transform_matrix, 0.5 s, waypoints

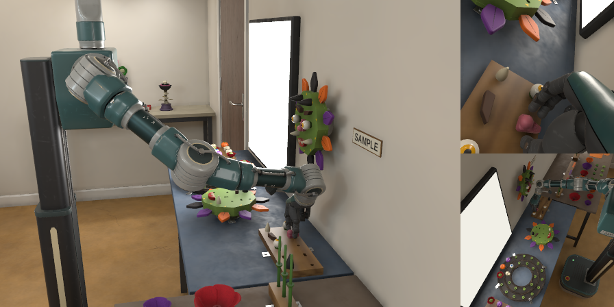R 604 -186 43, 0 0 -100, 12 99 0, 31, tips 15 24 125, 23 70 126, 6 70 126, -10 40 66, -21 39 60. Base. Camera 197 -1295 626, 18 94 -28, 98 -19 -1
matrix: -0.993 0.120 -0.005 0.604 0.120 0.993 0.002 -0.186 0.005 0.002 -1.000 0.043; gripper: 0.031; thumb: 0.015 0.024 0.125; index: 0.023 0.070 0.126; middle: 0.006 0.070 0.126; ring: -0.010 0.040 0.066; little: -0.021 0.039 0.060
base: 0.000 0.000 0.000

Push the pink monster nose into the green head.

matrix: -0.991 0.132 0.006 0.604 0.132 0.991 -0.005 -0.185 -0.006 -0.004 -1.000 0.036; gripper: 0.020; thumb: 0.015 0.029 0.125; index: 0.023 0.064 0.126; middle: 0.006 0.064 0.126
